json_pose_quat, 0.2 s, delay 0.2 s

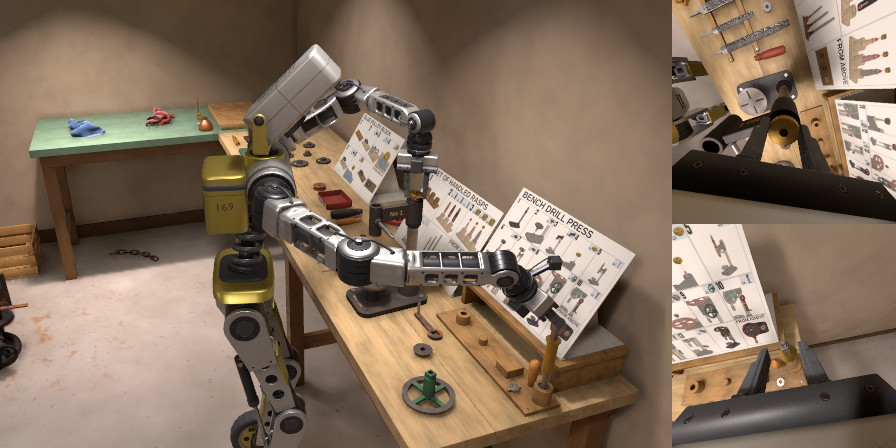R 638 -507 256, 69 15 -71, 21 -98 1, 40. L 459 -4 344, 0 0 -100, 94 -35 0, 39. Base. Camera 14 -1520 1005, 13 89 -44, 99 -14 1
{"right": {"position": [0.638, -0.507, 0.256], "rotation": [0.039, -0.918, -0.100, -0.381], "gripper": 0.040}, "left": {"position": [0.459, -0.004, 0.344], "rotation": [0.001, 0.823, 0.568, -0.001], "gripper": 0.039}, "base": [0.000, 0.000, 0.000]}

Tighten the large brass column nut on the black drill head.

{"right": {"position": [0.639, -0.507, 0.256]}, "left": {"rotation": [0.000, 0.960, 0.280, -0.001], "gripper": 0.000}}
